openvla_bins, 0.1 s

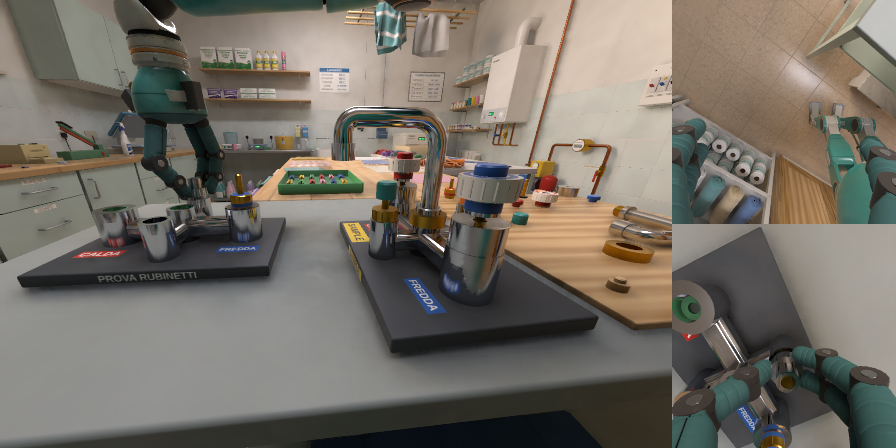R -213 -57 353, 2 92 39, 28 -38 88, 16, tips 0 -17 145, 12 15 146, -12 18 146. L -421 -43 -198, 0 94 34, 79 -21 58, 126, tips 0 75 145, 12 -74 147, -12 -74 147. Base. Head -38 20. Camera 1008, 0 -94 -34

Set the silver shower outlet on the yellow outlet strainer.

128 128 128 127 170 143 4 128 128 128 128 128 128 128 128 128 128 128 128 128 128 128 255 128 128 128 128 128 128 128 128 128 128 128 128 128 128
